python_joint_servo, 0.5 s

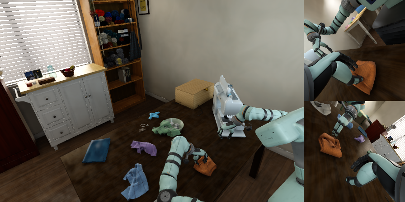R joints 80 74 -38 119 107 -84 43, 549 -160 132, 0 -1 -100, 71 71 0, 25, tips 13 21 104, 18 59 105, 4 58 105. L joints 86 52 -51 92 144 -89 -33, 536 58 73, -6 -15 -99, 37 92 -16, 25, tips 12 -20 105, 18 -58 105, 3 -58 105. Torso joints 78. Base. Camera 84 600 845, 77 -44 -47, -54 -84 -8
right.servo_j([1.398, 1.287, -0.662, 2.076, 1.873, -1.466, 0.748])
right.gripper.move(0.025)
right.move_thumb(0.013, 0.021, 0.104)
right.move_index(0.018, 0.059, 0.105)
right.move_middle(0.004, 0.058, 0.105)
left.servo_j([1.507, 0.912, -0.892, 1.605, 2.510, -1.555, -0.569])
left.gripper.move(0.025)
left.move_thumb(0.012, -0.020, 0.105)
left.move_index(0.018, -0.058, 0.105)
left.move_middle(0.003, -0.058, 0.105)
torso.move(0.078)
base.move(0.000, 0.000, 0.000)

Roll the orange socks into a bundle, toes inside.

left.servo_j([1.421, 0.893, -0.873, 1.577, 2.493, -1.533, -0.656])
left.move_middle(0.003, -0.057, 0.105)
